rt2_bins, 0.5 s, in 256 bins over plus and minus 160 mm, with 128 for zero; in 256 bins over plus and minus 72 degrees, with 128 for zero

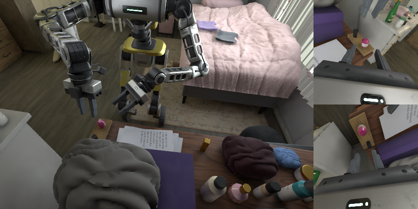R 599 -60 142, 30 5 -95, 14 99 9, 34. L 512 15 87, 65 -66 -38, -71 -71 0, 54. Camera 916 217 589, -66 -7 -74, -15 99 4

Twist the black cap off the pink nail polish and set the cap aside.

0 127 128 130 129 128 127 175 126 129 129 128 128 128 129
